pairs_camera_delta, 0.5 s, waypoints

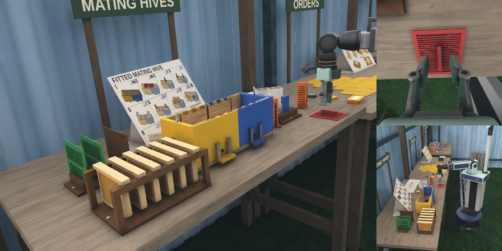R 552 -100 1247, 10 95 31, 74 -28 61, 36. Camera 408, -10 -95 -31

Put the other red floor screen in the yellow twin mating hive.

position x=+14 y=+39 z=+2 rotation rx=+0.1 ry=+0.1 rz=+0.0
